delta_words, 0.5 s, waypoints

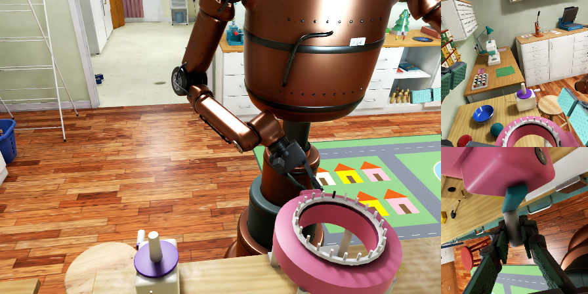R 293 661 738, 60 69 -39, -78 62 -10, 19. L 368 237 523, -99 14 0, 6 41 91, 138. Camera 1557, 1 55 84, 100 -1 0

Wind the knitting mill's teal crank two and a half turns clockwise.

R right 2 up 62 tipnear 1 tipleft 1 close 19 L left 1
